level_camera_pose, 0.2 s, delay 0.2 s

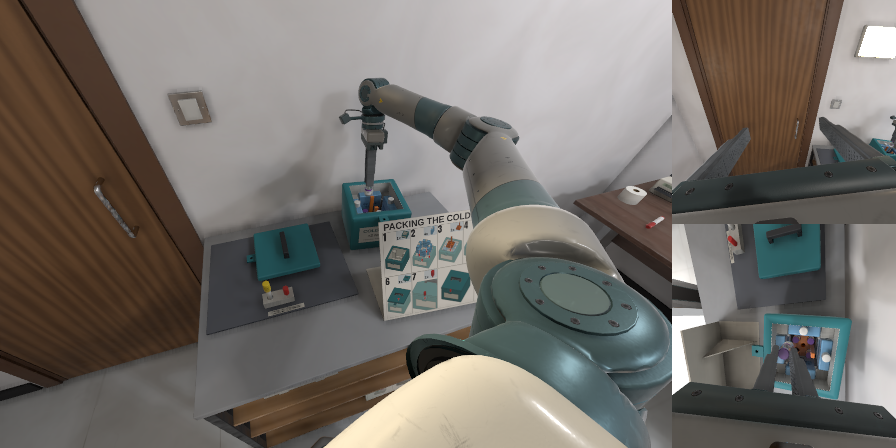R 109 495 714, 1 97 -22, -5 22 97, 20. L -607 14 -90, -29 27 92, 92 -20 35, 128. Base. Head -40 44. Camera 1569, 0 70 72, 100 0 0
R527624428501597478495522597020 L348504227471527592592480535128 B500500500 E500500

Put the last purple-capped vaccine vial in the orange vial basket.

R542628431503597478486523596016
